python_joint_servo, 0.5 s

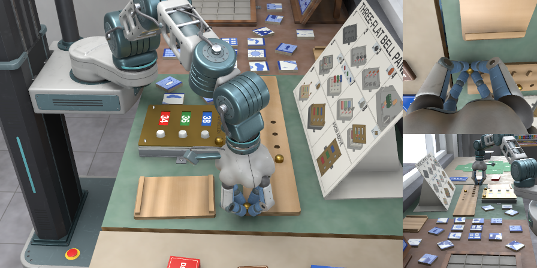R joints 36 23 48 64 -15 69 -93, 477 -496 27, 6 7 -100, 67 73 10, 13, tips 0 -15 157, 16 0 157, 0 17 157, -17 0 157. Torso joints 500. Base. Camera 457 -1209 725, -7 80 -59, 100 7 -3
arm.servo_j([0.633, 0.407, 0.835, 1.120, -0.256, 1.208, -1.629])
arm.gripper.move(0.013)
arm.move_thumb(0.000, -0.015, 0.157)
arm.move_index(0.016, 0.000, 0.157)
arm.move_middle(0.000, 0.017, 0.157)
arm.move_ring(-0.017, 0.000, 0.157)
torso.move(0.500)
base.move(0.000, 0.000, 0.000)

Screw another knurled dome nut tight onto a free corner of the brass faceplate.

arm.servo_j([0.575, 0.524, 0.557, 1.453, -0.215, 1.169, -1.854])
arm.gripper.move(0.000)
arm.move_thumb(0.000, -0.009, 0.154)
arm.move_index(0.005, 0.000, 0.151)
arm.move_middle(0.000, 0.005, 0.151)
arm.move_ring(-0.005, 0.000, 0.151)
